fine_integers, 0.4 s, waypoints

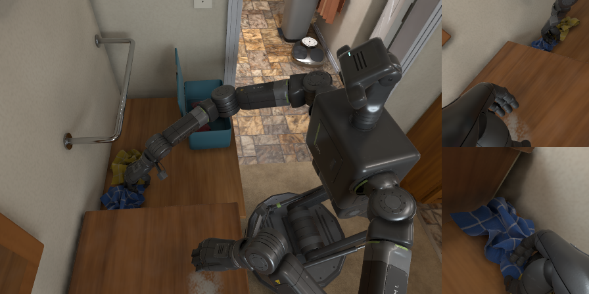R 706 -162 20, 0 0 -100, 98 18 0, 23, tips 15 29 123, 21 67 125, 4 68 125, -13 65 121, -28 67 109. L 488 214 223, 0 0 -100, -90 43 0, 55, tips 15 -12 124, 21 -82 125, 4 -82 125, -12 -82 121, -27 -84 109. Base. Camera 552 433 1021, -15 -58 -80, -98 21 3
70575,-16224,1997,-20141,-24074,16,2306,1532,2919,12345,2056,6652,12532,422,6797,12516,-1252,6490,12134,-2784,6679,10934,48834,21359,22320,-16803,26518,-53,5488,1469,-1177,12436,2093,-8170,12514,374,-8160,12522,-1249,-8207,12142,-2745,-8420,10922,0,0,0

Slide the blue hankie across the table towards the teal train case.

70585,-16248,1743,-20063,-24140,32,2830,1520,2504,12455,2058,6807,12578,421,6832,12603,-1252,6863,12133,-2779,7072,10932,48815,21350,22332,-16802,26523,-54,5468,1466,-1201,12435,2090,-8226,12511,377,-8162,12519,-1246,-8220,12144,-2747,-8431,10921,-3,1,2
